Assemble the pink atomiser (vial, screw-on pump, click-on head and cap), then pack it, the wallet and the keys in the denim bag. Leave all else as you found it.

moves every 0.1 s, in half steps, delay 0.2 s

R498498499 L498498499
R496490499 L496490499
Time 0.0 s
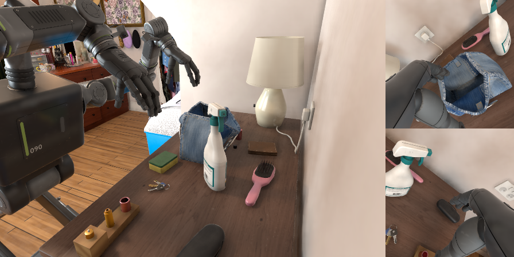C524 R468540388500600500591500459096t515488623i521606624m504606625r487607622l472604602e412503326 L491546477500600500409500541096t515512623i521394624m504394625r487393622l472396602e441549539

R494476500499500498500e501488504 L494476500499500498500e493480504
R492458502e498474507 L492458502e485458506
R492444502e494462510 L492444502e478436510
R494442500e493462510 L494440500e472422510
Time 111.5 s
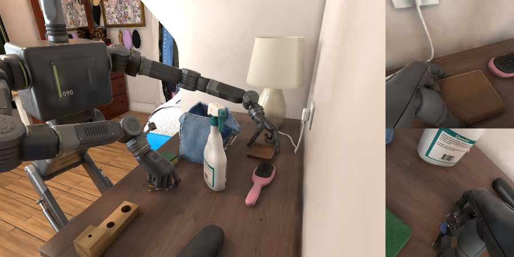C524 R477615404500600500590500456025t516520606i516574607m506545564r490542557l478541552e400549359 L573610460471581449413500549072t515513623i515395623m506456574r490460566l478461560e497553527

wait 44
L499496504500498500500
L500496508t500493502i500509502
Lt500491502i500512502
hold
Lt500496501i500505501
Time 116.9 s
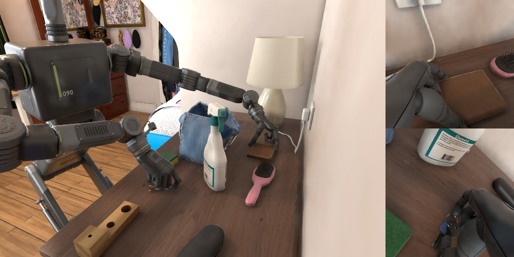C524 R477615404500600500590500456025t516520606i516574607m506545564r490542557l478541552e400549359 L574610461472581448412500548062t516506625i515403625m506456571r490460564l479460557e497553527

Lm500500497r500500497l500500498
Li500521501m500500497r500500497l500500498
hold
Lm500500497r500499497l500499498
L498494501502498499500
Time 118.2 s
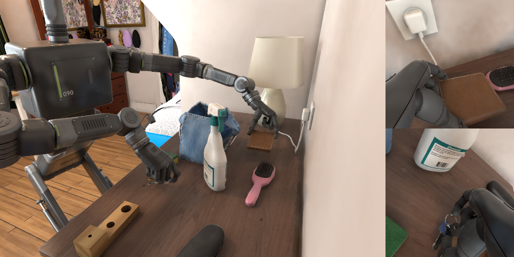C524 R477605404502600502589499455025t515520606i517574608m506545564r490543556l478542551e399545357 L569589457485590459408502539061t514506625i515405626m506455563r490458557l478458551e497536540

R494416510509504495500 L456394498523490487500
R494416510507504496500 L448400506524496489500e496456514
R494416510507504496500 L440408515525502493500e494458514
R494416510509504495500 L433414521524504495500
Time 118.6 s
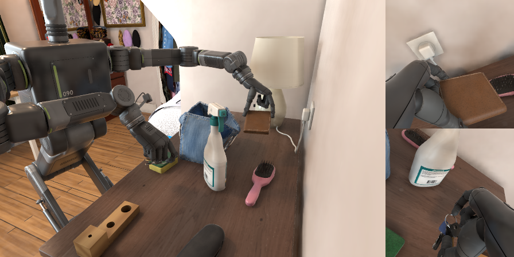C524 R476587407505600508588500452025t515520606i517574608m506545564r490543556l478542551e399537355 L561568457497597475406505532061t514506625i515405625m506455563r489458556l478458551e496526544

R494418508509506495500 L426422527526504495500t502481503r500499500
R494418508509506495500 L419430531526504495500
R494418508507504496500 L417444531526504495500
R494422508507504496500 L416460534526504495500
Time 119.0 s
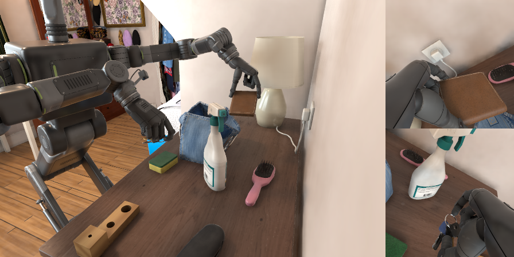C524 R475568409510598515585500448025t515520606i517574608m506545564r490543556l478542551e398529354 L545550464502600494407504535061t515505625i515405625m506455563r490457556l478458551e494520548

R495450505 L416476534526504497500
R497480503 L414488534526506495500
L416498534526506495500e493490512
Rt501504499m500501499l501500499 L419502531524504495500e496490507
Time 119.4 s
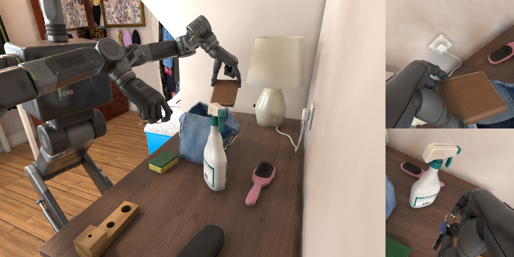C524 R475559410511598517585500447025t515520606i517574608m506545564r490543556l478542551e399524354 L528546472507599512408502539061t516505625i515405625m506455563r490457556l478458551e492518552

L447500519516502498500e499494502
Le502500499
L496498501
hold
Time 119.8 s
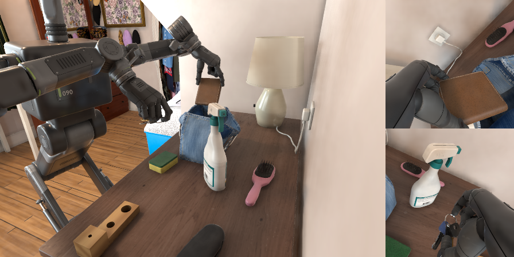C524 R475559410511598517585500447025t516520607i517574608m506546563r490543556l478542551e399524354 L519546476510597520408501540061t516505625i515405625m506455563r490457556l478458551e491517553

hold
L496498499
R496498499
L495498497
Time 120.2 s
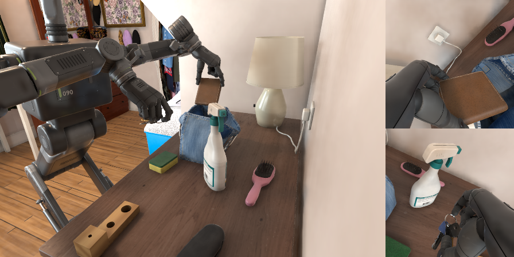C524 R475559410511598517585500447025t516520607i517574608m506546563r490543556l478542551e399524354 L519546476509597521408500540061t516505625i515405625m506455563r490457556l478458551e491517553

hold
L496498499
hold
hold
L495532495502500499500t500482502
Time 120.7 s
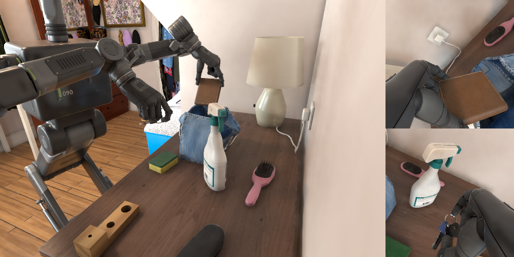C524 R475560410511598517585500447025t516520607i517574608m506546563r490543556l478542551e399524354 L519547476509597521408500540061t516505625i515405625m506455563r490457556l478458551e491517553

L492568492506500498500
R498498499 L491586490507500496500
L491582490509500495500e510518485
L490582488513500494500e515512473
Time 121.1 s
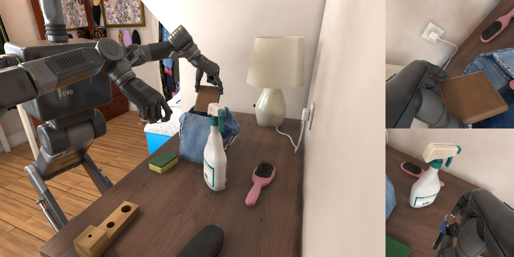C524 R475560410511598517585500447025t516520607i517574608m506546563r490543556l478542551e399524354 L518559475510597524408500540060t516505625i515405625m506455563r490457556l478458551e492520551

L490580488514500492500
L490576488514500492500
L493570490511500495500
L494564493
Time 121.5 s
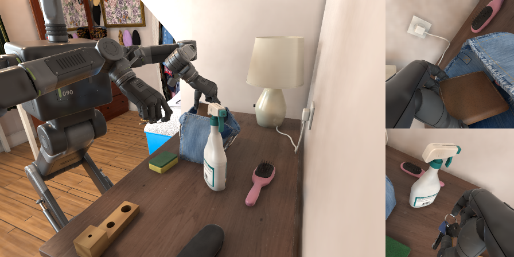C524 R475560410511598517585500447025t516520607i517574608m506546563r490543556l478542551e399524354 L517578472515593535408500540060t516505625i515405625m506455563r490457556l478458551e496524545

L495556497
L498546501498500501500
L499536502t499487502i500515501
L499520502498500501500t500496501i500505501
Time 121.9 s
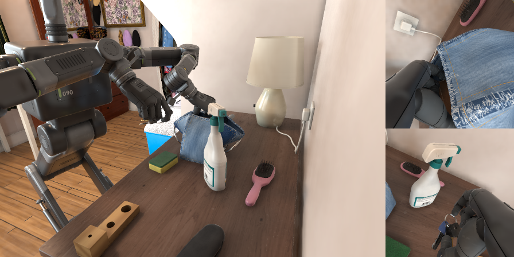C524 R475560410511598517585500447025t516520607i517574608m506546563r490543556l478542551e399524354 L517589472515592536408500539060t515505625i515405625m506455563r490457556l478458551e497529542

Lt501500500i500499500
Lt501501500i501499500
L498498499i500499500
Lt500501500i500499501
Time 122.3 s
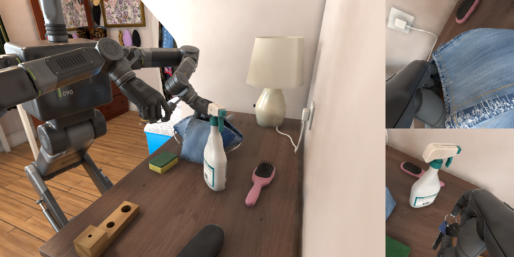C524 R475560410511598517585500447025t516520607i517574608m506546563r490543556l478542551e399524354 L517592472515593535408500539064t515507624i515402625m506455563r490457556l478458551e497530542

Lt500502499i500495499m500500502r500501501l500501501
Lt500503499i500494499m500501506r500500503
Li500496499m500502507r500502506l501502505
Lt500501500i500497499m500501507r500501503l501501503
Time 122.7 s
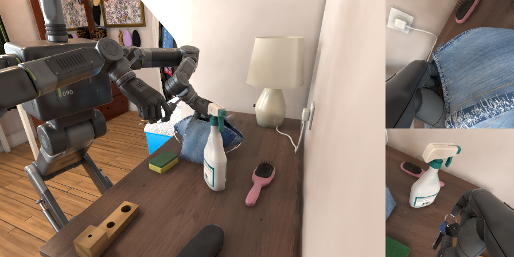C524 R475560410511598517585500447025t516520607i517574608m506546563r490543556l478542551e399524354 L517592472515593535408500539067t515510624i515400625m506456565r490458557l478459551e497530542

Lm500500506r500503504l501501506
Lr500502504
Ll500501504
Lm500500501l500500502
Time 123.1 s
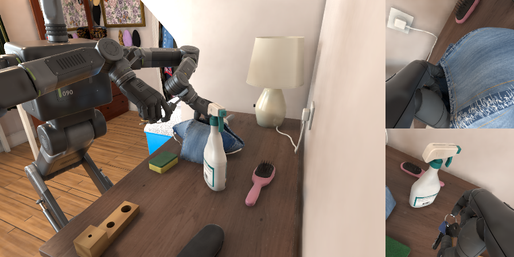C524 R475560410511598517585500447025t516520607i517574608m506546563r490543556l478542551e399524354 L517592472515593535408500540069t515511623i515397624m506457573r490460563l479460557e497530542

Lr500499501
Lr500499501l501500501
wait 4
L498492499
L497466497496500501500
L495436495492500502500e496472514
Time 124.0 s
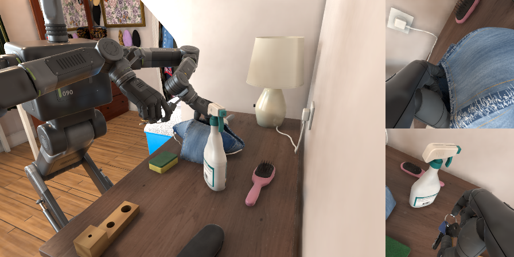C524 R475560410511598517585500447025t516520607i517574608m506546563r490543556l478542551e399524354 L517592472515593535408500539069t515511623i515397624m506457574r490460566l479461560e497530542

L495414495488500503500
L497406497485500506500
L499402498480500510500
R501496502500502500500 L502404506476500511500t500501500i500498500
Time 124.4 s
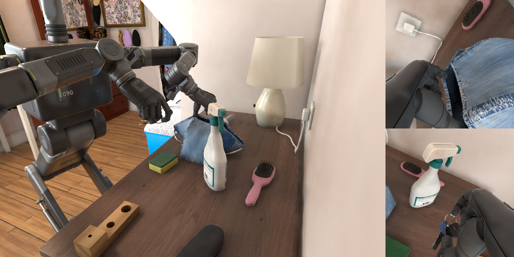C524 R475560410511598517585500447025t516520607i517574608m506546563r490543556l478542551e399524354 L516578471513595529408500540069t515511623i515397624m506457574r490460566l479461560e495524546

R511492509497506503500 L508420527473504514500t500502499
R523486516493512504500 L511442549473510514500
R533484522490516507500 L518458566473514516500
R533484522490516507500 L520464573471514516500
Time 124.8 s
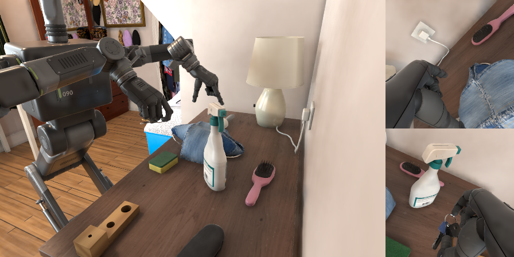C524 R478558412510598515582500443025t516520607i517574608m506546563r490543556l478542551e403522357 L518560475503600509410499543071t515513623i515396624m506457574r490460566l479461560e487522560

R533484520490516507500 L520466573471514514500
R530486517491514507500 L517468568473514514500i500498499
R517490510495508504500 L509478541484508509500
R504494501498504501500 L504490513
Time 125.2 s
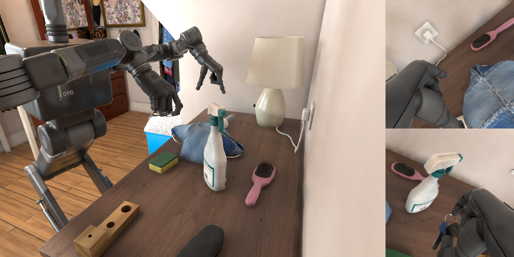C524 R484556416506600507576500435025t516520607i517574608m506546563r490543556l478542551e414517367 L521553488494599490414500551071t515513622i515396624m506457574r490460566l479461560e471525576

hold
R497498497 L497498497500500500500
hold
Rt501504500i500495498
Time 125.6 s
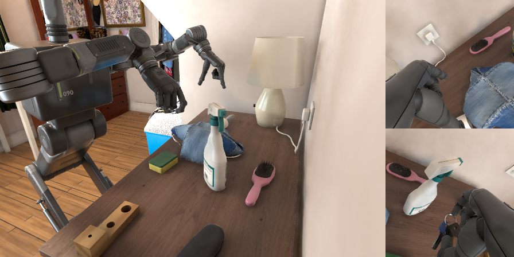C524 R486555416505600506574500433025t516520607i517574608m506546563r490543556l478542551e415516368 L522552491491599486415500553070t515513622i515399625m506457574r490460566l479461560e469526578

hold
R500498500 L500498500
Rt501506498i501494498
hold
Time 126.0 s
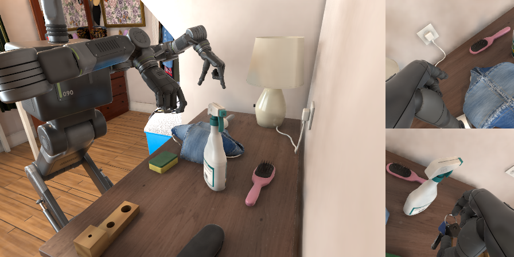C524 R486555416505600505574500433025t517519607i517573607m506546563r490543556l478542551e415516369 L523552492491599485415500553070t515513622i515399625m506457574r490460566l479461560e469526578

hold
hold
hold
R498498499
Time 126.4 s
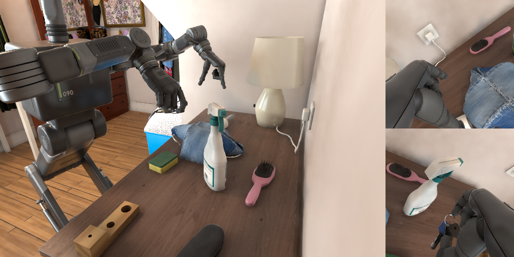C524 R486555416505600505574500433025t517519607i517573607m506546563r490543556l478542551e415516369 L523552492491599486415500553070t515513622i515398625m506457574r490460566l479461560e469526578

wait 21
Rt499506498i501495499
hold
hold
hold
hold
hold
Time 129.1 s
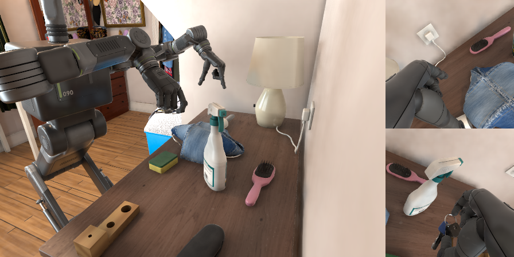C524 R486555416505600505574500433025t516520607i517574608m506546563r490543556l478542551e415516369 L523552492491599486415500553071t515513622i515398625m506457574r490460566l479461560e469526578

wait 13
R496498499 B500500501
R495498495 L498496494500502500500 B500500502
R493498491500502500500 L499496490 B500500504
R493498490 L498498486500502500500 B500500506
R490498488500504500500 L498498484500504500500 B500500508
R487498485500504500500 L498498480 B501500510
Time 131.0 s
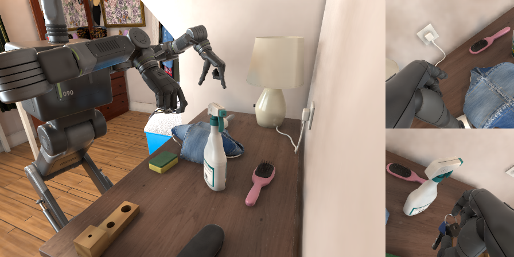C524 R486555416505600506574500433025t516520607i517574608m506546563r490543556l478542551e415516368 L523552492490598486415500553071t515513622i515398625m506457574r490460566l479461560e469525578

R487498483500504500500 L500498477499504498500 B501501511
R486498481500506500500 L501498473499506498500 B500501513
R486498479500506500500 L500498471500506500500 B500500514
R483496476500506500500 L500496469500506500500 B501500516
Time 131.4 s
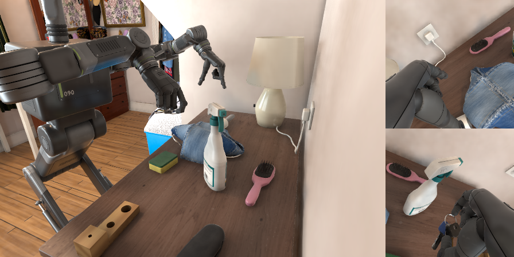C524 R486556416505600506574500433025t516520607i517574608m506546563r490543556l478542551e417516367 L523552492491599485416500554071t515513622i515398625m506457574r490460566l479461560e469525578

R480496472500506500500 L498496463500506500500 B501500517
R482498472500508500500 L501498460500508500500 B500500518
R479498470500508500500 L501498460500508500500 B500501519
R477498471500508500500 L499496461499508498500 B501501521
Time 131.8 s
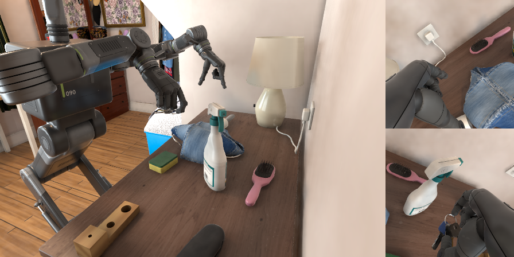C524 R486555416505600506574500433025t516520607i517574608m506546563r490543556l478542551e419516365 L523552491490598486416500554071t515513622i515398625m506457574r490460566l479461560e470524578

R479498469500510500500 L501496458499508498500e529488477 B501500522
R478498467500510500500 L501498452500510500500e528488475 B501500523
R475498463500510500500 L501496450500510500500e531488471 B501501523
R473498464500510500500 L501498452500510500500 B501501523
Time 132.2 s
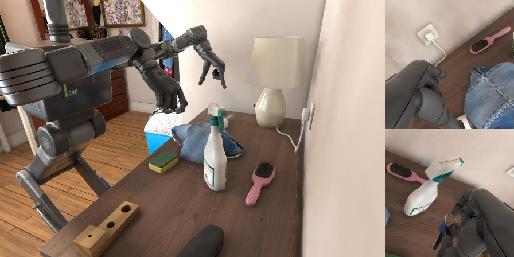C524 R486555416505600506574500433025t516520607i517574608m506546563r490543556l478542551e423516363 L523552492491599486415500553071t515513622i515397625m506457574r490460566l479461560e469522579

R476496465500510500500 L501496452500510500500 B500500524
R476498465500510500500 L499498451500510500500 B500500524
R473498464500510500500t501505499 L498496449499510498500 B501501525
R473498464500510500500 L500498448499510498500 B501501525
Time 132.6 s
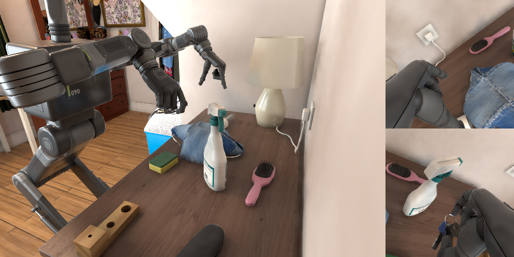C524 R486555416505600506574500432025t516520607i517574608m506546563r490543556l478542551e426517361 L523552492490598486416499554071t515513622i515397625m506457574r490460566l479461560e469520579

R477498463498510501500 L503498451500510500500 B501501525
R477498463498510501500e480508479 L501498452500508500500 B501500524
R476496465500510500500 L501496452500508500500 B501500523
R476498465500508500500 L501498452500510500500 B500500523
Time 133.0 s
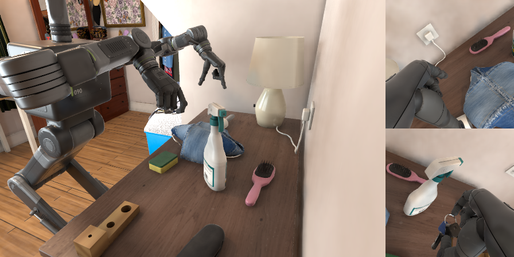C524 R486555416505600505574499432025t516520607i517573608m506546563r490543556l478542551e430517360 L523552492491599486415500553071t515513622i515397625m506457574r490460566l479461560e468519579

R476498465500508500500 L499496452499510498500 B500501522
R477498469501508502500 L500496456499508498500 B501501522
R479498470501510502500 L500496456500508500500 B501501521
R481498470500508500500 L501498460500508500500e522490473 B501500520
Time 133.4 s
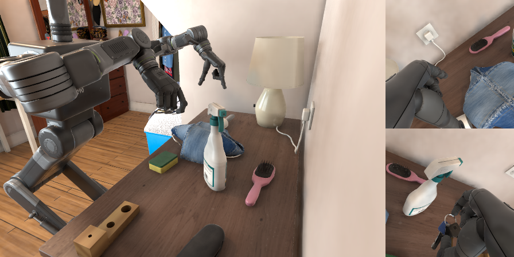C524 R486555416506600505574499433025t516520607i517573608m506546563r490543556l478542551e434518359 L522552492491599486416500554071t515513622i515397625m506457574r490460566l479461560e467519579

R481498470500508500500 L500498463500508500500 B501500518
R480496472500506500500 L498496463499506498500 B501500517
R483498476500506500500 L501498465499506498500 B500501516
R484498480500506500500 L500498471500506500500 B500501515
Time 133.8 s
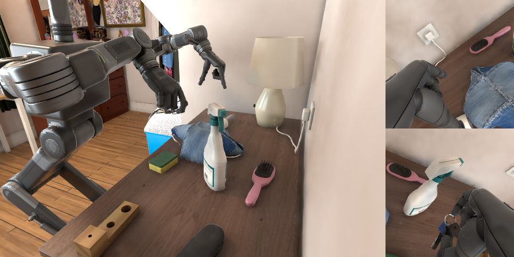C524 R486555416505600505574500433025t516520607i517573608m506546563r490543556l478542551e436519357 L523552492490599486416499554071t515513622i515397625m506457574r490460566l479461560e466517578

R486498481500506500500 L499498475500506500500 B500500513
R489496482500506500500 L500498477500504500500 B500500511
R489498484 L500498477500504500500 B500500510
R490498488500502500500 L500498484 B501500509
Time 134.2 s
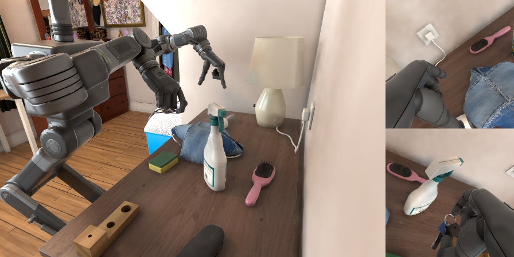C524 R486555416505600505574500433025t516520607i517573608m506546563r490543556l478542551e438519357 L523552492491599486415500553071t515513622i515397624m506457574r490460566l479461560e465517578

R492498492500502500500 L499498488500502500500 B501500507
R494498493 L499498490500502500500 B500500504
R495498495500502500500 B500500502
L497496497
